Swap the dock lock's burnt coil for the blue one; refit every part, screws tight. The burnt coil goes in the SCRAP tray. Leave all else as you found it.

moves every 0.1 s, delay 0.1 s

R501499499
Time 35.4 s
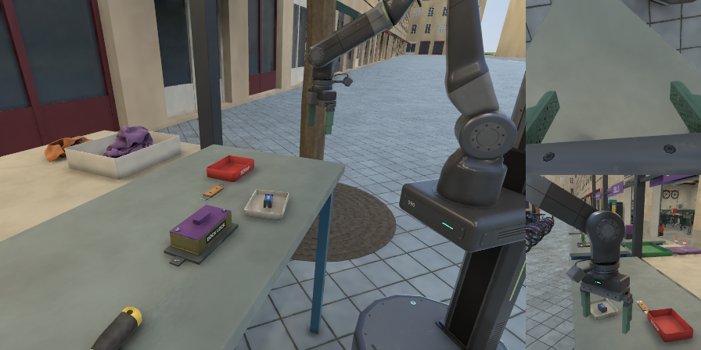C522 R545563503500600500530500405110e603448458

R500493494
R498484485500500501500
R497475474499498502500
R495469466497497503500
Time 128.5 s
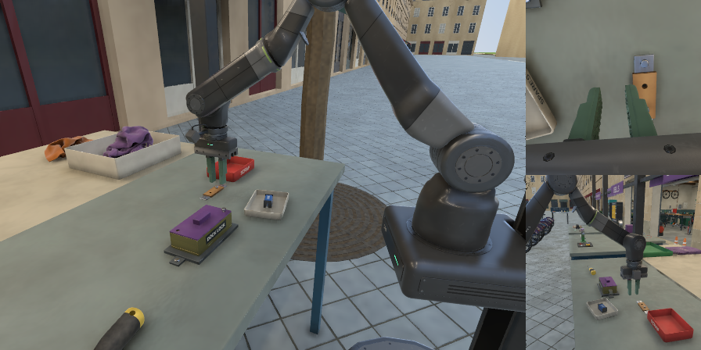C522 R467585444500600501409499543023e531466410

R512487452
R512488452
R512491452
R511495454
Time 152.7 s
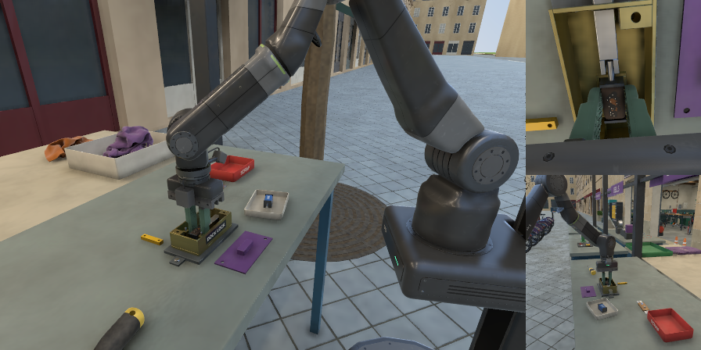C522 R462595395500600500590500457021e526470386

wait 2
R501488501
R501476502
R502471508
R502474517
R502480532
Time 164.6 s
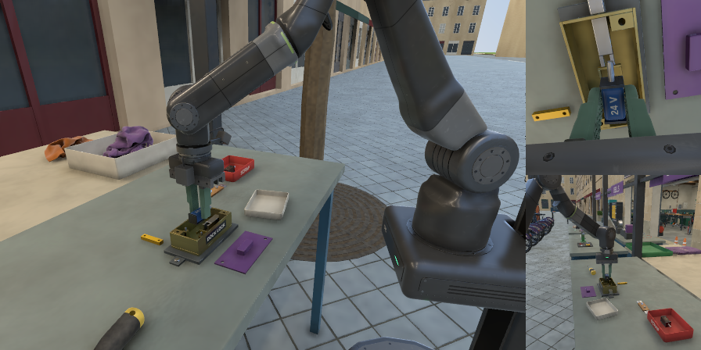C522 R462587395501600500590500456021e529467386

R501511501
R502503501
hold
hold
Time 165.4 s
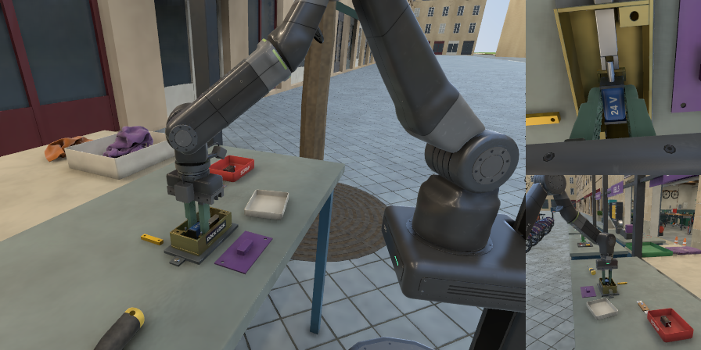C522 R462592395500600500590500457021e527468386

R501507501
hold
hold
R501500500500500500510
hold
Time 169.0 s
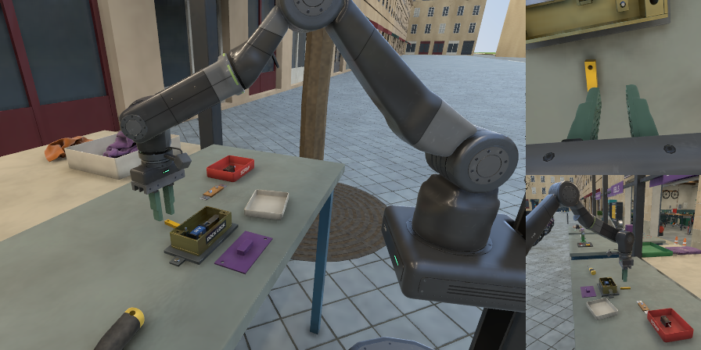C522 R441590409500600500447500415024e517479394

R505502507500502500500
hold
hold
hold
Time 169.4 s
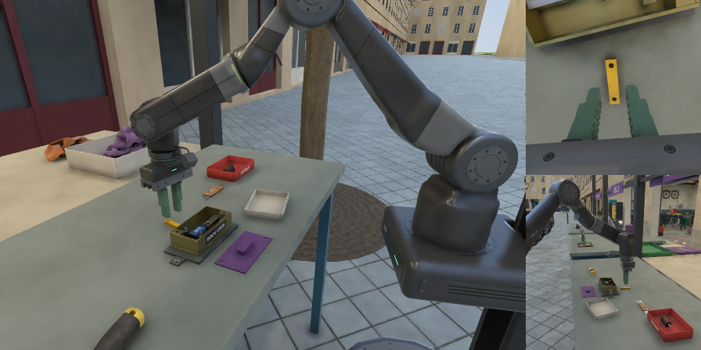C522 R443591412500600500444500417024e517479395

R501510500
R502519500
R502520500
R501515500
R501508500
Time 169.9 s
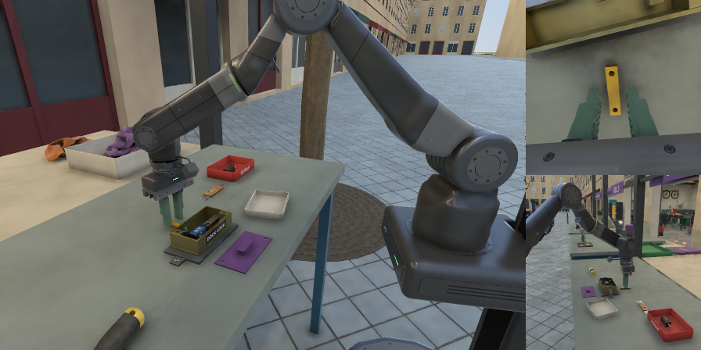C522 R443598412500600500444500417024e514482395

hold
hold
R501499500
R501499500500500500476
hold
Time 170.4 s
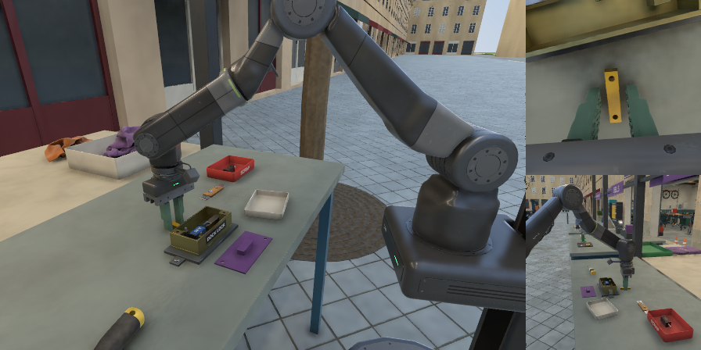C522 R443600412500600500444500417024e513483395

hold
hold
hold
hold
R501488499
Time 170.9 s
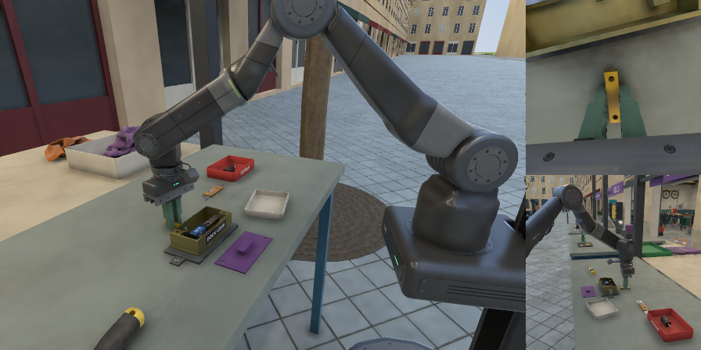C522 R443600412500600500444500417011e513483395

R503475498
R507466493500499501500
R512462487500497500500
R518462480500496500500
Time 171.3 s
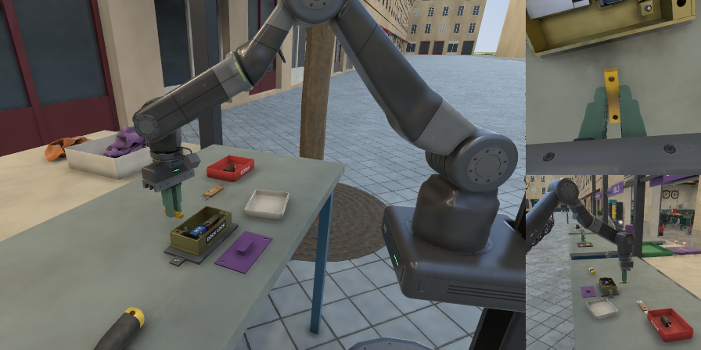C522 R446587409500600500446500416011e521475393

R522467474500495500500
R526478469500494500500
R527491467500493499500
R523509473500494499500
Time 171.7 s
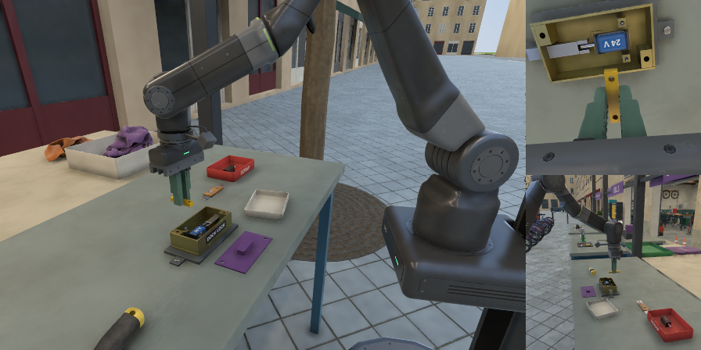C522 R456577395499600500454500411011e532465387

R516523482500496500500
R508527492
R503522497
R501511500
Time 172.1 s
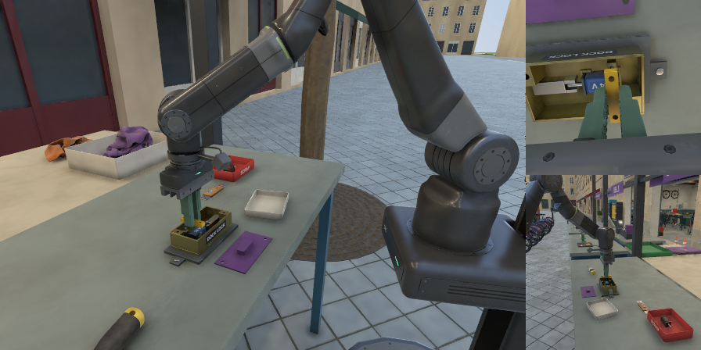C522 R460586391500600500457500410011e530466384

R502503501
hold
hold
R500500500
R500502500
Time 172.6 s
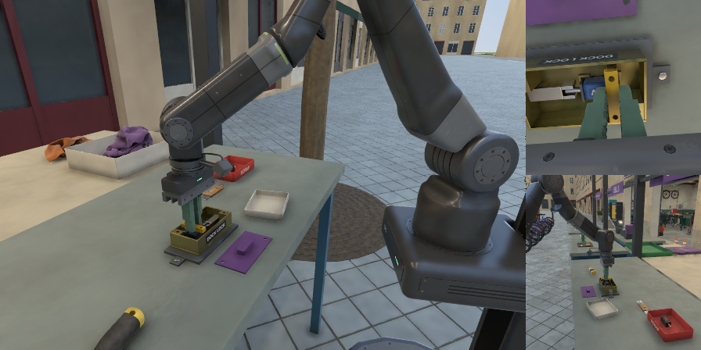C522 R460588391500600500457500410011e529467384

R500506500
R501507501
R501505501
R501501500
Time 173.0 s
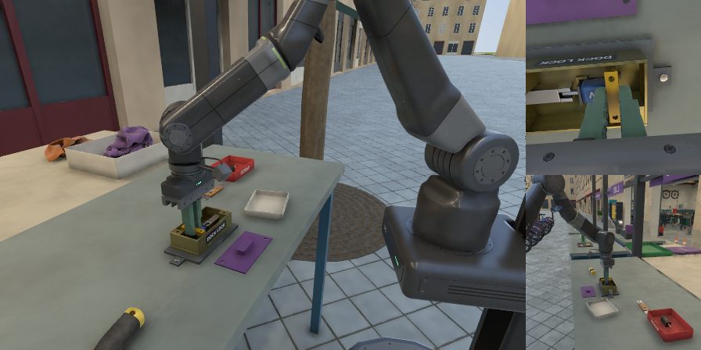C522 R460591391500600500457500410011e527469384

hold
hold
R501500500500500500510
R501500500500500500509
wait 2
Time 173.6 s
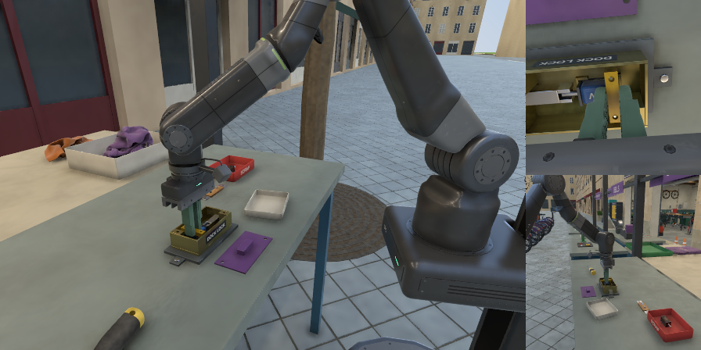C522 R460591390500600500457500410012e527469384

hold
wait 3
R501492501
R502484501499502500520
R509480500499511500500
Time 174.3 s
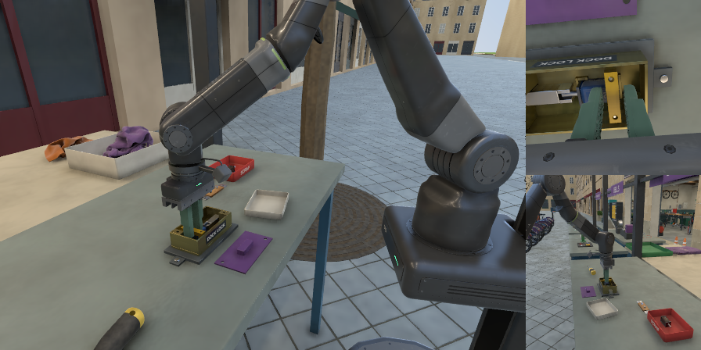C522 R460589391500600500457500410020e529467384

R516481498500523500500
R524486497500536500500
R529491497500546500500
R531495497500550500500
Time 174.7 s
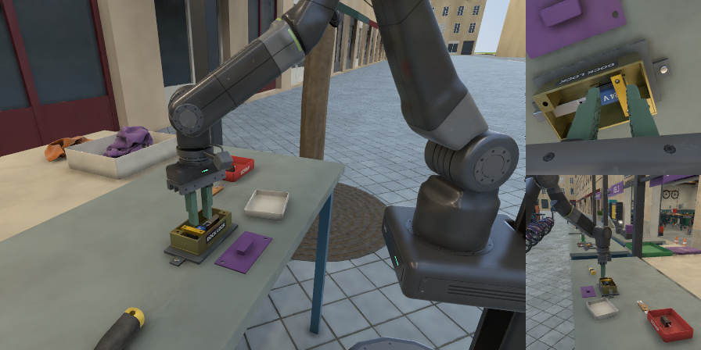C522 R468582390500600500424500436040e538460384

R531498496500551500500
R530502496500551500500
R530505497500549500500
R526512498499541500500
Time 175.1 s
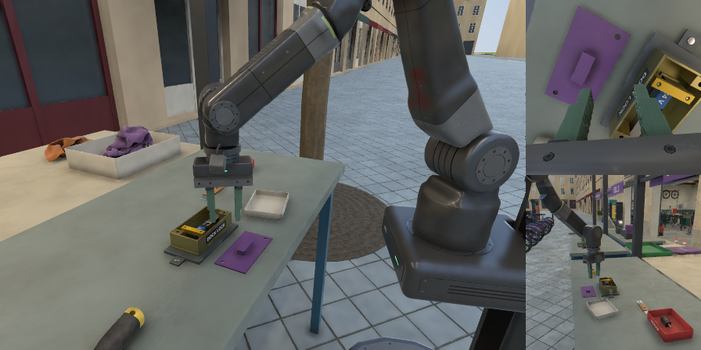C522 R481582388499600500400499507040e545456383

R520517498499530500500
R511513499500516499500
R504504500500505500500
hold
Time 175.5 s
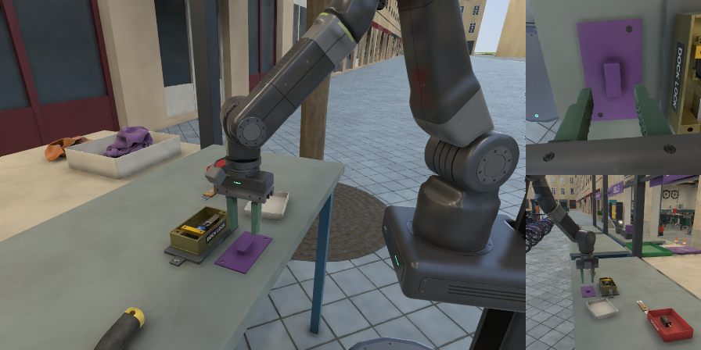C522 R488588387500600500409500542040e545456383

R501499500500500500500
hold
R500501500
R501512501
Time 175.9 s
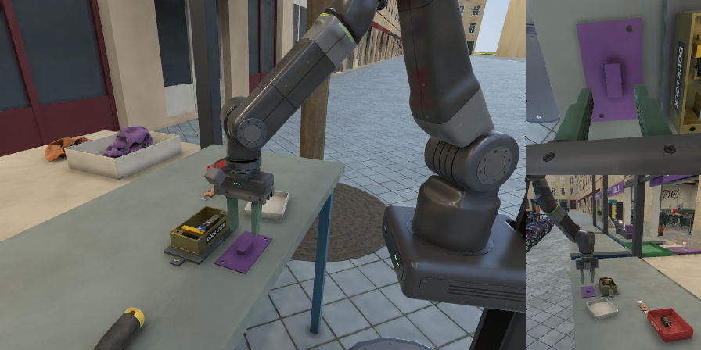C522 R488588387500600500410500543040e545456383

R501524501
R501526500
R500520500
R501511500
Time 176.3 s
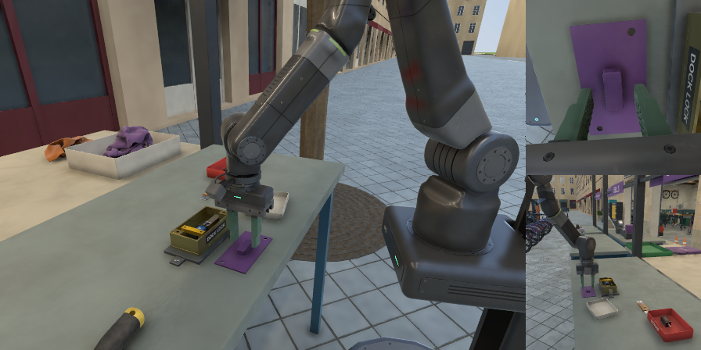C522 R488597387500600500410500543040e537461381

hold
hold
hold
R500499501500500500460
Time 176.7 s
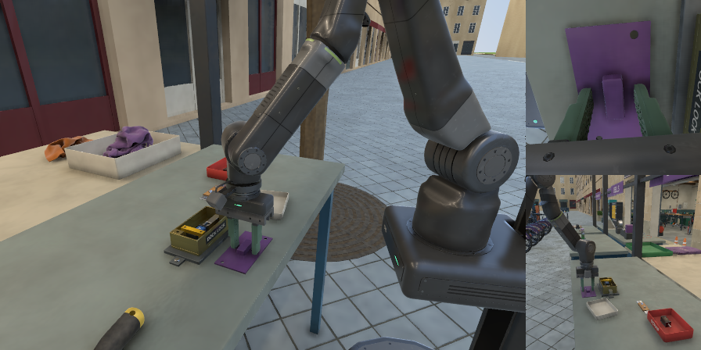C522 R488599387500600500410500543040e536462381

hold
hold
hold
hold
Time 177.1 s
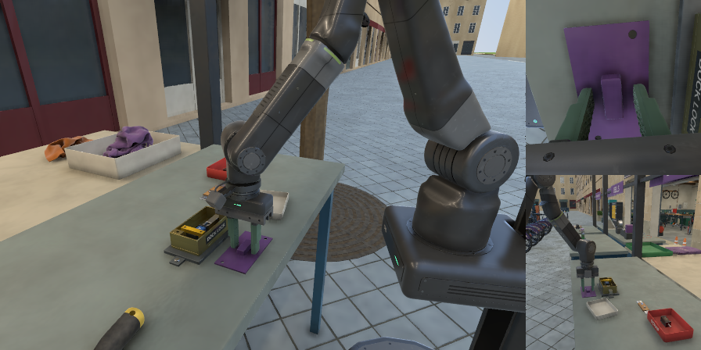C522 R488599387500600500410500543018e536462381

hold
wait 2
R500488500
R498476501
R494466504
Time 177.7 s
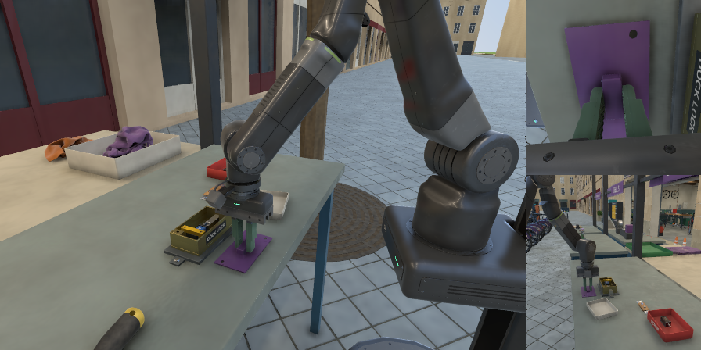C522 R487598387500600500410500543017e537461381

R488462507
R480462510
R473467512
R466475515
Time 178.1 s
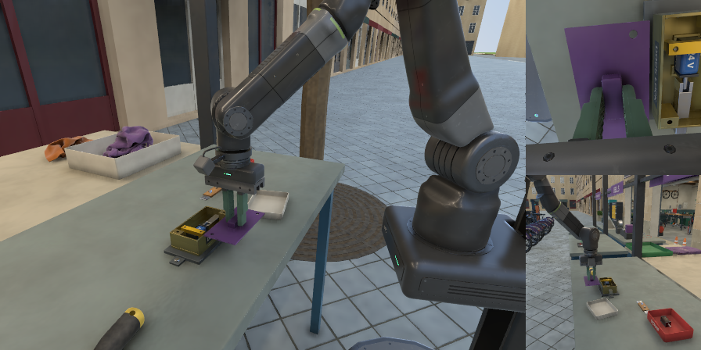C522 R480580391500600500410500543017e545456386

R464486517
R469504515
R477519511
R488523506
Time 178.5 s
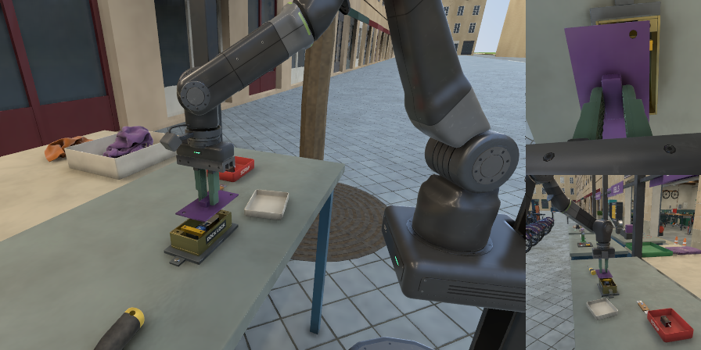C522 R467577396501600500410501543017e538460388

R496519502
R500511501
R501503500
hold
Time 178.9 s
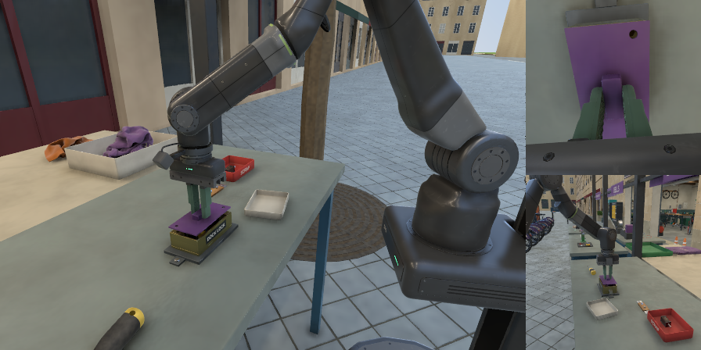C522 R463585398500600500410500543017e532465388

hold
R501500500
R502502500
R502505500
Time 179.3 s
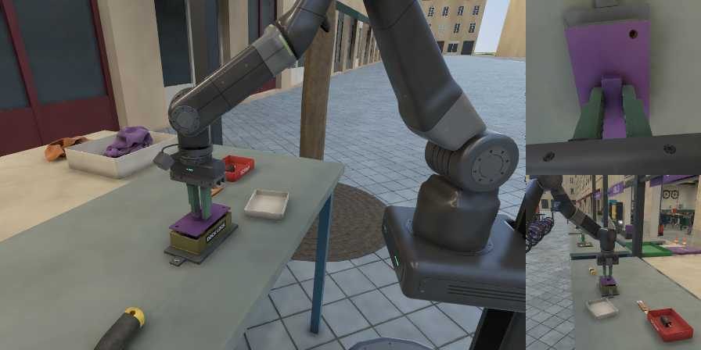C522 R463585398500600500410500543017e532465388

R501506501
R501504501
hold
hold
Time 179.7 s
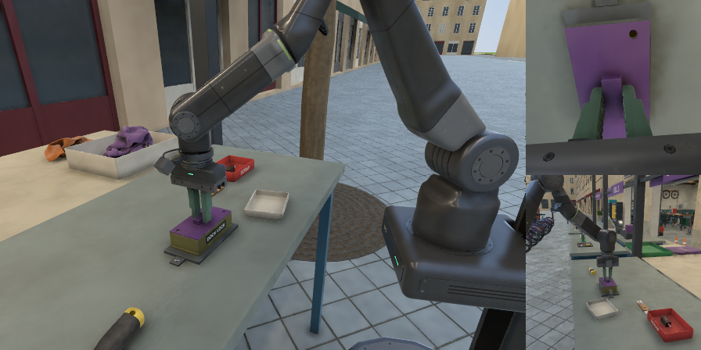C522 R463587398500600500410500543017e531465388

R501500500500500500523
hold
hold
hold
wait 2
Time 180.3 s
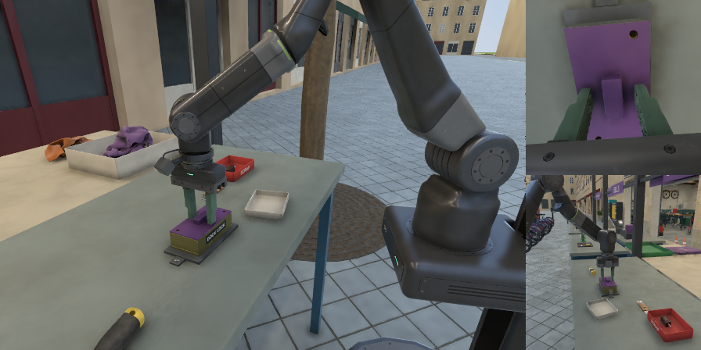C522 R463588398500600500410500543040e530466388

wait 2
R501492500
R501484501500500501482
R500480506
R500481514
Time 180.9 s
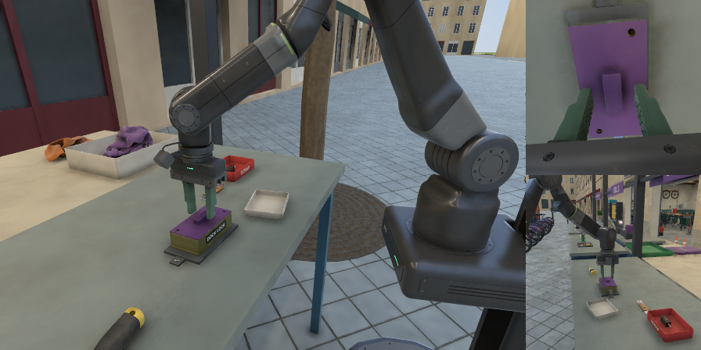C522 R463582399499600500410499543040e533463389

R498485527
R497489539
R497495548
R497499551
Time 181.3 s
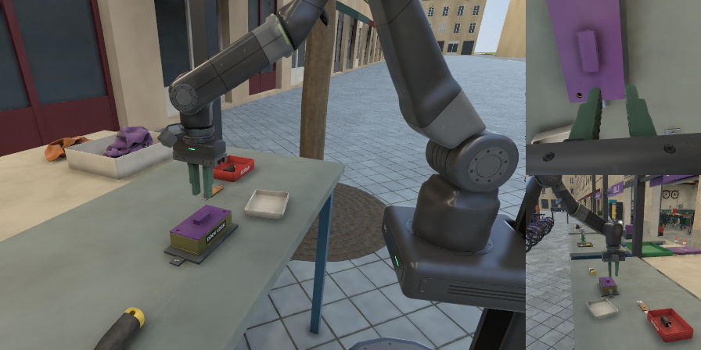C522 R462578415499600500410499543022e534463396

R496503551
R496506550
R497509549
R497512549
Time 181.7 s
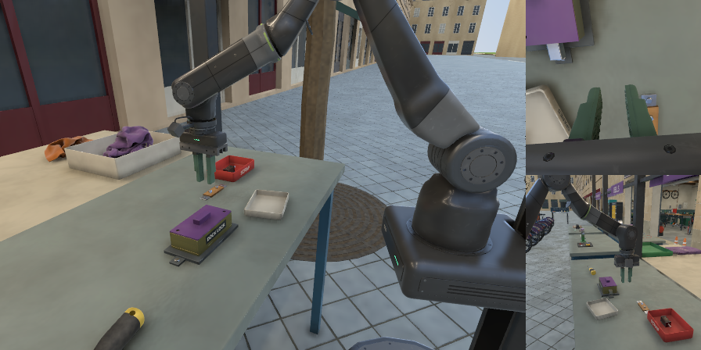C522 R460580437500600500410500543022e530467408

R496516547
R496519542
R498523530501500500500
R499523518
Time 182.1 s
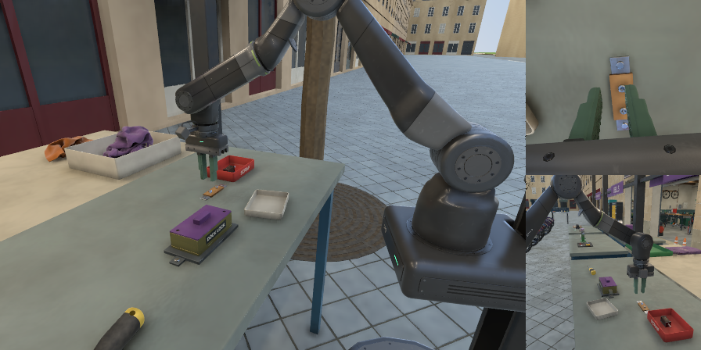C522 R458589455500600500410500543022e524475418

R500514507
R501504501
hold
hold
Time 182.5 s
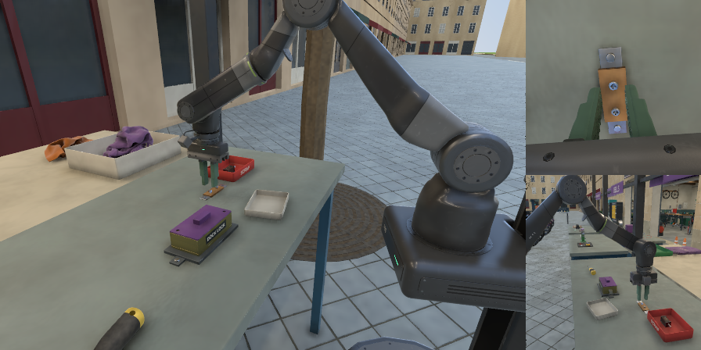C522 R458593457500600500410500543022e522478419

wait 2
R500505499
R500512499
R500513499
R500510499
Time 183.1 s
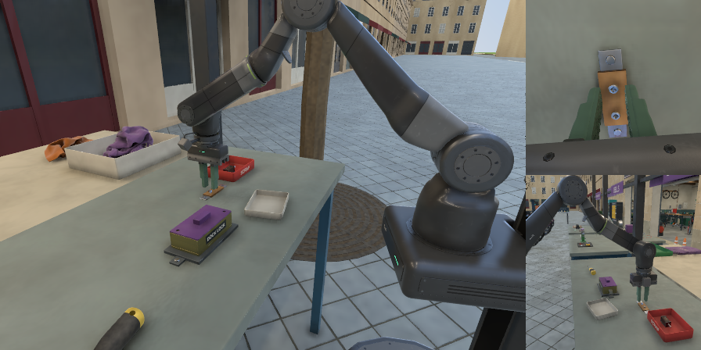C522 R458596457500600500410500543022e520480420

R501505499
hold
hold
R501499500500500500478
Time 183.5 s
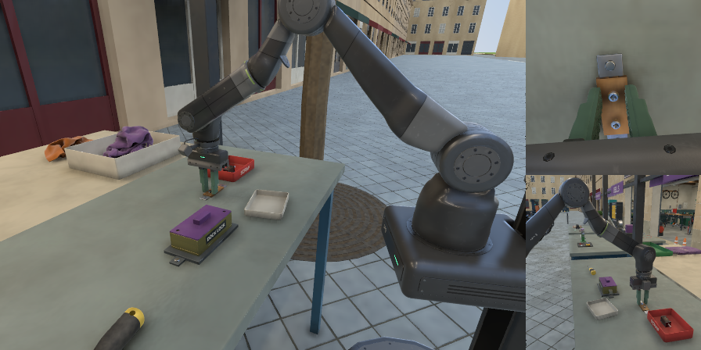C522 R458599457500600500410500543022e520480420

hold
hold
hold
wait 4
R500493499
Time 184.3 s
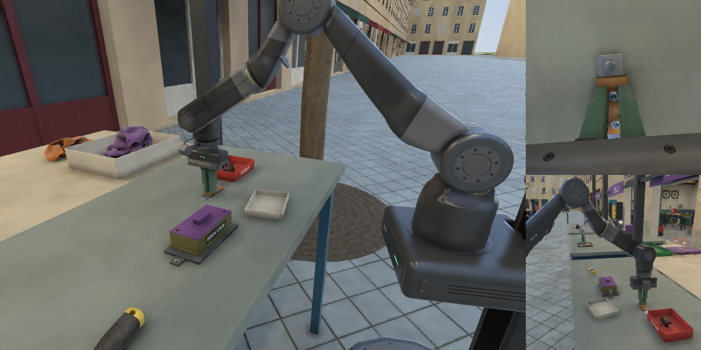C522 R458599457500600500410500543010e520480420

R501486498
R503481494
R505479488
R508478476
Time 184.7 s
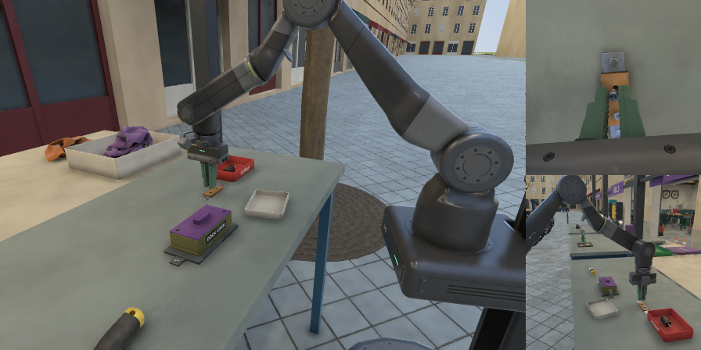C522 R459591454500600500410500543010e523476418

R512478465
R516480457
R517482454
R517484452
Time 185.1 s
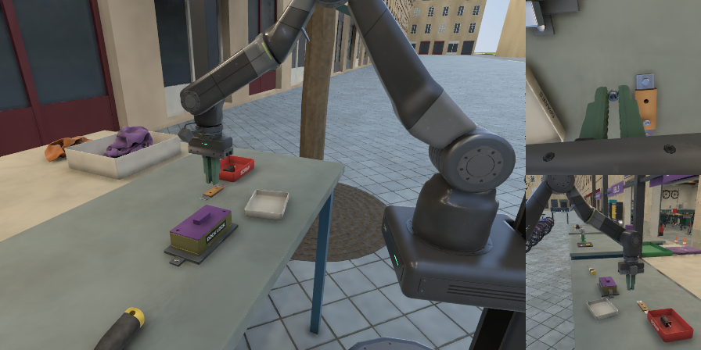C522 R465583437500600501410499543010e531466407

R517487452
R517490452
R517494454
R514501462
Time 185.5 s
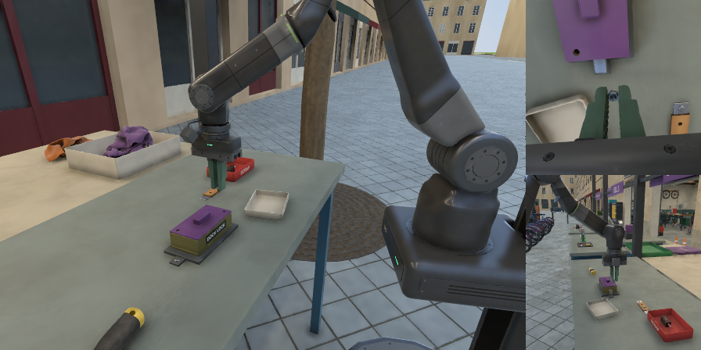C522 R472579416500600501410499543010e539459397

R510507473
R506506486
R503502496
hold
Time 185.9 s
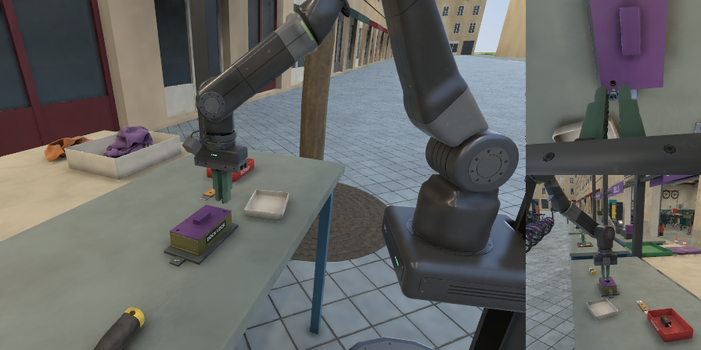C522 R474581408500600501410500543010e540458393

hold
R501505500
R501511500
R500515500499500500500
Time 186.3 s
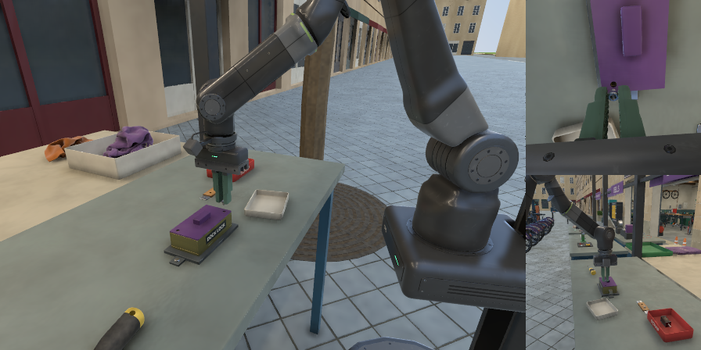C522 R474583408500600500410500543010e539459393

R501515501
R501509501
hold
hold
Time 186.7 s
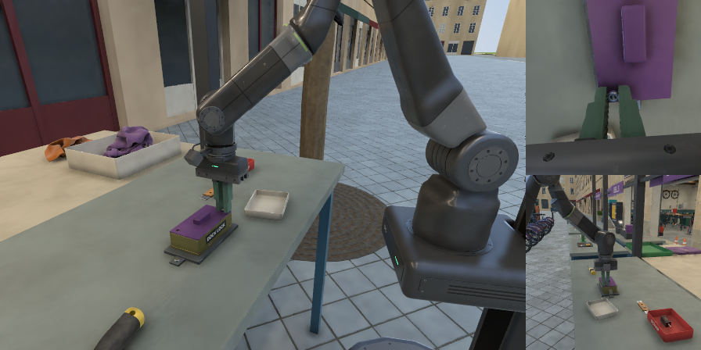C522 R474587408500600499410500543010e536461393

R500500500501500500510
hold
hold
hold
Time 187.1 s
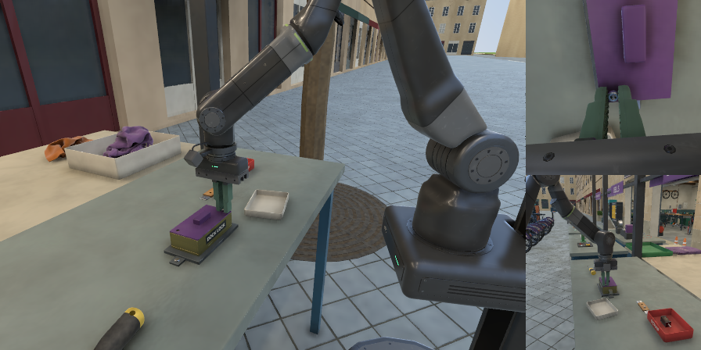C522 R474587408500600500410500543017e536461393

R501500500
hold
hold
hold
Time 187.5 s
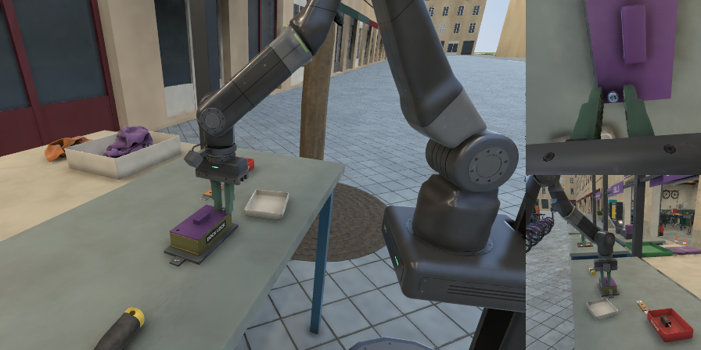C522 R474588408500600500410500543020e536461393

hold
R501495500
R501491501500500500503
R500488504
R498487510
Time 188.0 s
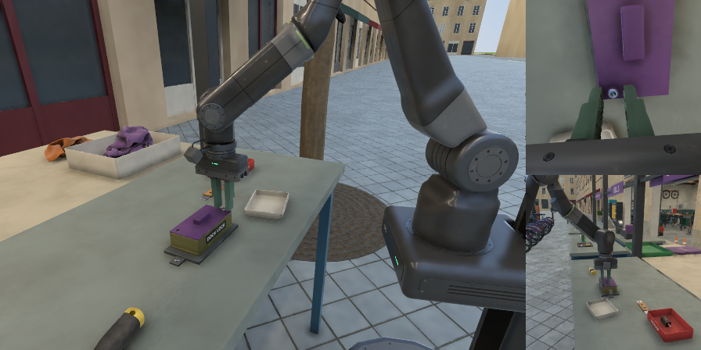C522 R474584409500600500410500543023e538460394

R496488521
R494491533
R491495542
R490498547
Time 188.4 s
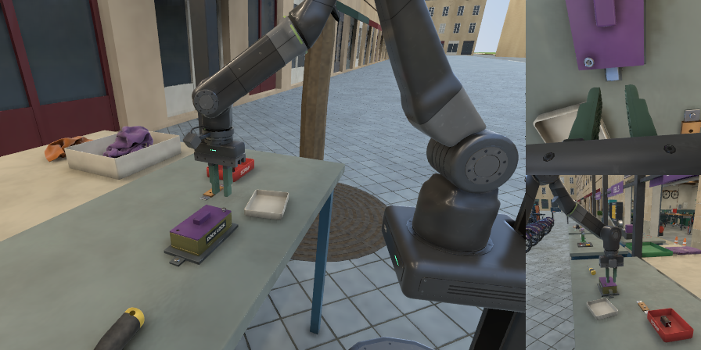C522 R471581422500600500410500543023e537461400

R490501549
R490504549
R490507549
R490509548500500501500
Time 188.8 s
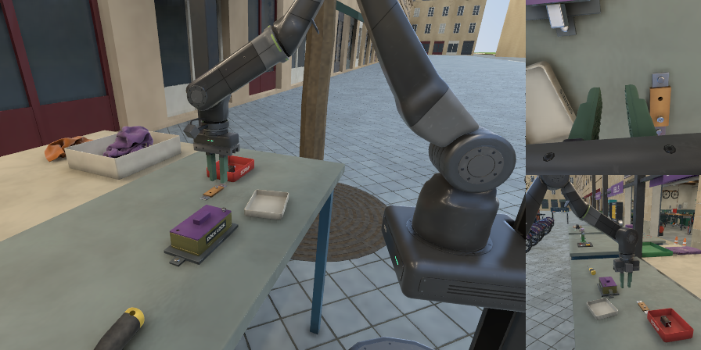C522 R466583444500600500410500543023e531466411

R490512546
R491516543
R493520532
R496520519
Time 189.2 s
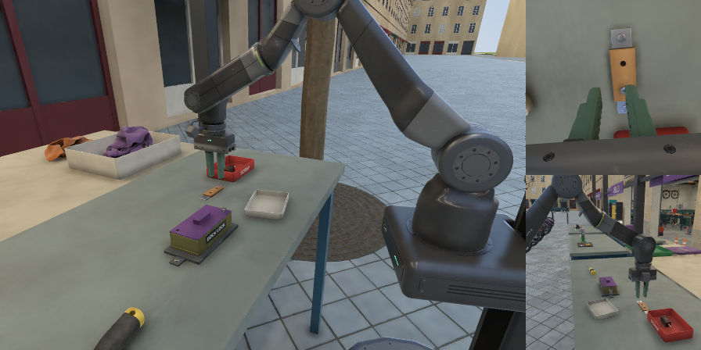C522 R462590462500600499410500543023e525475422

R499512508
hold
R501499499
hold
